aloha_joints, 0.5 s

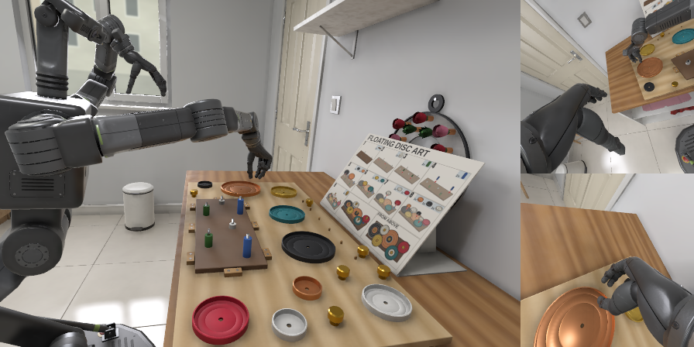R joints 107 -1 -107 51 93 -59 34, 646 56 61, -13 -5 -99, 93 34 -14, 27, tips 15 26 124, 24 68 125, 6 68 125, -10 40 66, -22 39 60. L joints 148 65 -73 125 -67 110 -115, 281 250 347, 0 -1 -100, -100 0 0, 96, tips 15 12 123, 21 -106 124, 4 -106 125, -13 -107 122, -28 -104 102. Torso joints 219. Base. Camera 158 -883 372, 46 84 -27, 89 -46 7
[2.584, 1.126, -1.272, 2.174, -1.161, 1.927, -1.999, 1.00, 0.015, 0.012, 0.123, 0.021, -0.106, 0.124, 0.004, -0.106, 0.125, -0.013, -0.107, 0.122, -0.028, -0.104, 0.102, 1.860, -0.009, -1.862, 0.886, 1.624, -1.023, 0.587, 0.28, 0.015, 0.026, 0.124, 0.024, 0.068, 0.125, 0.006, 0.068, 0.125, -0.010, 0.040, 0.066, -0.022, 0.039, 0.060, 0.219, 0.000, 0.000, 0.000]

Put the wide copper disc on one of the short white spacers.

[2.584, 1.126, -1.273, 2.174, -1.162, 1.927, -2.000, 1.00, 0.015, 0.012, 0.123, 0.021, -0.106, 0.124, 0.004, -0.106, 0.125, -0.013, -0.107, 0.122, -0.028, -0.104, 0.102, 1.843, -0.004, -1.867, 0.893, 1.609, -1.007, 0.595, 0.22, 0.015, 0.029, 0.124, 0.024, 0.065, 0.125, 0.006, 0.066, 0.125, -0.010, 0.040, 0.066, -0.021, 0.039, 0.059, 0.219, 0.000, 0.000, 0.000]
